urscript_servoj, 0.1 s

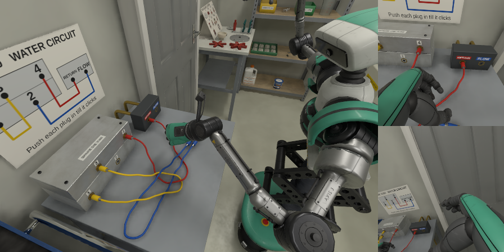R joints 96 65 -18 103 -82 84 -112, 446 -248 471, 24 82 -52, 97 -16 18, 96, tips 15 -12 123, 21 106 124, 4 106 125, -13 107 122, -28 104 102. L joints 43 67 -19 113 65 -63 69, 576 274 97, 22 -57 -79, -91 -41 4, 20, tips 15 -22 124, 15 -71 125, 7 -43 74, -10 -40 66, -21 -39 59. Torso joints 190. Base. Camera 325 718 603, 31 -66 -68, -91 -41 -1
servoj([1.6707, 1.1283, -0.3066, 1.7968, -1.4288, 1.4702, -1.9576]) # right
rq_move(0) # right
set_thumb([0.015, -0.012, 0.123]) # right
set_index([0.021, 0.106, 0.124]) # right
set_middle([0.004, 0.106, 0.125]) # right
set_ring([-0.013, 0.107, 0.122]) # right
set_little([-0.028, 0.104, 0.102]) # right
servoj([0.7470, 1.1736, -0.3234, 1.9795, 1.1338, -1.1045, 1.2106]) # left
rq_move(201) # left
set_thumb([0.015, -0.022, 0.124]) # left
set_index([0.015, -0.071, 0.125]) # left
set_middle([0.007, -0.043, 0.074]) # left
set_ring([-0.010, -0.040, 0.066]) # left
set_little([-0.021, -0.039, 0.059]) # left
set_torso([0.190])
set_base([0.000, 0.000, 0.0000])

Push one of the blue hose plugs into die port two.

servoj([0.6582, 1.2377, -0.2530, 1.9392, 1.3599, -1.0161, 0.9345]) # left
set_ring([-0.010, -0.041, 0.065]) # left
set_base([0.000, 0.000, -0.0001])
